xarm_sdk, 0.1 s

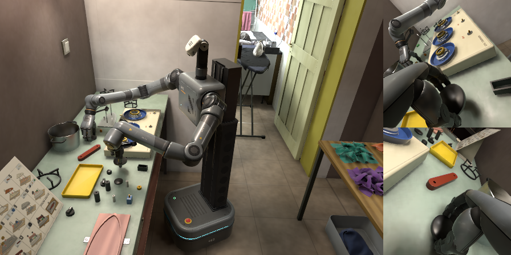R 647 -237 836, 1 0 -100, 57 82 1, 47, tips 16 9 123, 26 74 124, 6 72 124, -13 40 62. L 558 129 894, -1 -2 -100, 16 99 -2, 60, tips 16 -6 123, 27 -83 125, 6 -82 124, -14 -43 57. Base. Camera 770 1313 1762, -40 -77 -50, -90 44 4
right.set_servo_cartesian([646.8, -237.4, 835.6, 179.7, 0.3, 145.0])
right.set_gripper_position(415)
right.move_thumb(16.1, 9.3, 123.3)
right.move_index(26.0, 73.7, 124.2)
right.move_middle(5.6, 71.6, 123.8)
right.move_ring(-13.2, 40.1, 61.5)
left.set_servo_cartesian([557.8, 128.8, 893.6, -178.9, -0.6, 170.8])
left.set_gripper_position(534)
left.move_thumb(16.0, -5.6, 123.5)
left.move_index(26.9, -83.1, 124.6)
left.move_middle(5.6, -81.7, 124.4)
left.move_ring(-13.6, -43.0, 56.7)
base.move(0.0, 0.0, 0.0)

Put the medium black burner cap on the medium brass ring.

right.set_servo_cartesian([647.0, -237.2, 830.2, 179.1, 0.0, 145.0])
right.set_gripper_position(281)
right.move_thumb(18.1, 28.0, 121.4)
right.move_index(26.0, 66.8, 123.2)
right.move_middle(5.6, 64.9, 122.3)
right.move_ring(-13.2, 40.2, 59.4)
left.set_servo_cartesian([559.2, 128.4, 893.2, -178.9, -0.7, 170.8])
left.set_gripper_position(405)
left.move_thumb(16.9, -23.9, 122.6)
left.move_index(26.9, -75.6, 124.3)
left.move_middle(5.6, -72.9, 122.5)
left.move_ring(-13.4, -42.6, 56.7)
